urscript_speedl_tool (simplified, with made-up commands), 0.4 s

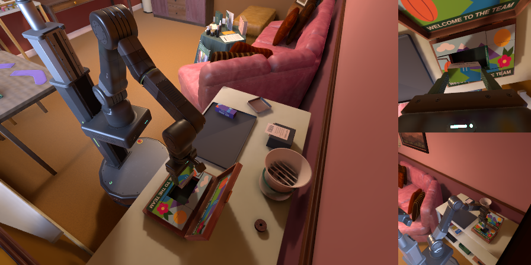R -61 647 353, 0 100 0, -60 1 -80, 77. Base. Camera 768, 0 76 65, 100 0 0

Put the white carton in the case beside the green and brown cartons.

speedl(in_tool([-0.018, 0.081, 0.043, 0.00, 0.01, -0.21]), a=5)
rq_move(80)
set_base([0.000, 0.000, 0.000])
